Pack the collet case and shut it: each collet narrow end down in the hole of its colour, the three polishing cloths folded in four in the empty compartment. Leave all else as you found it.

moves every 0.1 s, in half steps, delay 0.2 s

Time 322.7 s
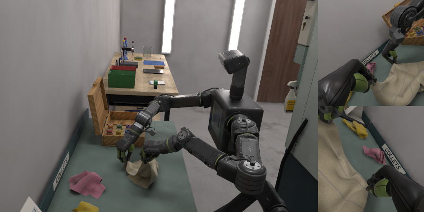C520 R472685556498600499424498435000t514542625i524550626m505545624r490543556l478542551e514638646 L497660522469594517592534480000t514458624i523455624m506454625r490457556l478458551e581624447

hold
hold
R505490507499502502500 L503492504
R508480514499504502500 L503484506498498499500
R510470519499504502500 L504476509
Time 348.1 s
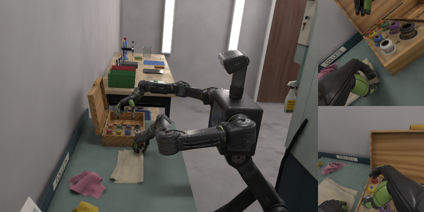C520 R462655623504577437400500494066t515506624i524587625m506587625r490540566l479539560e546633699 L487692598498600505600502499012t515469625i524442626m506441625r490460567l478461560e519635518

L501504498t500494500i500506500m500504501
L501504498t500494499i500506499m500504500
L502504496t500494499i500506498m500505500
L502504496t500497499i500504499m500505500
L502502496i499502499m500505500
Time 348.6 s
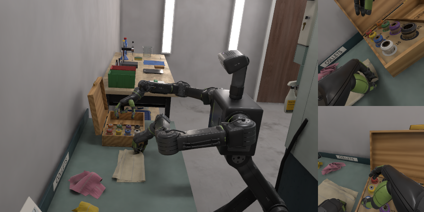C520 R462655623504577437400500494066t515506624i524587625m506587625r490540566l479539560e546633699 L487692598498600505600502499002t515465625i524449626m507447625r490460567l478461560e519635518

L504500497t500495499m500501500
Lt501482495i497507498m499505497r500500498l501499498
Lt503471489i496512495m498510494r500500497l501500497
Lt504463482i494517492m498515491l501500497
R503498499 Lr500500497l501500497
